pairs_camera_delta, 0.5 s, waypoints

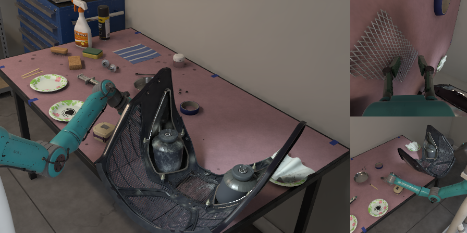R -116 26 1789, 70 55 46, 71 -63 -32, 47. Camera 1035, 4 -84 -55

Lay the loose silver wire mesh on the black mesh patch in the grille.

position x=+1 y=+54 z=-82 rotation rx=+1.5 ry=-13.9 rz=-12.3
